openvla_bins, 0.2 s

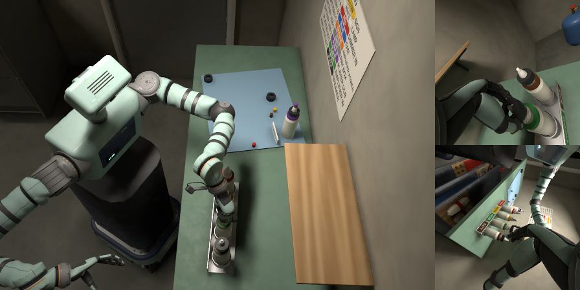R -309 387 1013, 76 60 24, 44 -75 50, 81, tips 13 -10 103, 18 89 104, 3 90 105. L 24 233 1164, 0 55 83, -65 -63 42, 37, tips 13 -11 105, 20 -60 105, 5 -61 105. Base. Camera 1306, 0 -55 -83

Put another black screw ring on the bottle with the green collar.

128 128 128 128 128 128 255 128 128 128 128 128 128 128 128 128 128 130 128 128 128 128 69 128 128 128 128 128 128 128 128 128 128 128 128
